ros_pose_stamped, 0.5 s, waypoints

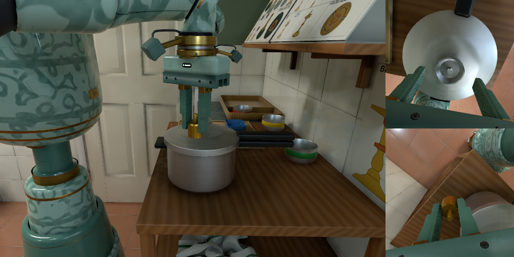R 419 -225 1067, 1 -1 -100, -81 58 -1, 26. L 441 -28 1046, 0 0 -100, 0 -100 0, 78. Base. Camera 415 -647 1207, 0 94 -33, 100 0 1
right_pose: {position: {x: 0.4192, y: -0.2248, z: 1.0667}, orientation: {x: 0.456, y: -0.890, z: 0.006, w: 0.000}}
right_gripper: {position: 0.0257}
left_pose: {position: {x: 0.4408, y: -0.0284, z: 1.0457}, orientation: {x: -1.000, y: 0.001, z: 0.002, w: 0.002}}
left_gripper: {position: 0.0784}
base: {forward: 0.0000, left: 0.0000, turn_left: 0.000}

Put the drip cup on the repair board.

right_pose: {position: {x: 0.4192, y: -0.2247, z: 1.0669}, orientation: {x: 0.456, y: -0.890, z: 0.006, w: 0.000}}
right_gripper: {position: 0.0000}
left_pose: {position: {x: 0.4414, y: -0.0265, z: 1.0446}, orientation: {x: -1.000, y: 0.001, z: 0.001, w: 0.001}}
base: {forward: 0.0001, left: -0.0002, turn_left: 0.000}
